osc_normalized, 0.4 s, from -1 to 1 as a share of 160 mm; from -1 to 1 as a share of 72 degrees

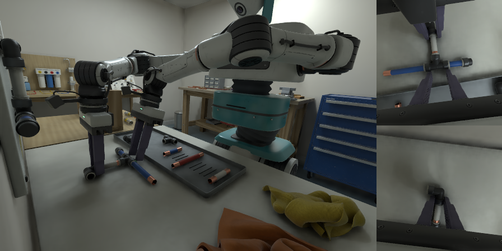R 580 -158 16, 3 0 -100, -4 -100 0, 25. L 459 -158 23, 29 -1 -96, -2 -100 1, 38. Base. Camera 715 339 282, -68 -68 -27, -72 69 5

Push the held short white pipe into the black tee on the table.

[-0.077, 0.003, 0.002, 0.000, 0.000, 0.000, 1.00, 0.000, 0.000, 0.000, 0.000, 0.000, 0.000, 0.40, 0.000, 0.000, 0.000]
